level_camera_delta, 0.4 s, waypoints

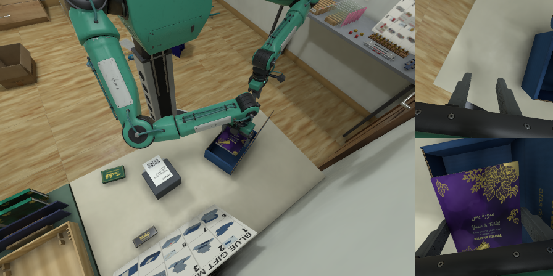R 183 698 431, 1 100 0, 82 -1 -58, 107. L 299 672 644, 14 99 -10, -58 0 -81, 40. Base. Camera 1613, 8 86 51, 100 -9 0

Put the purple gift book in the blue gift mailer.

R501540500500501500490 L501500500500500500500 B500500500
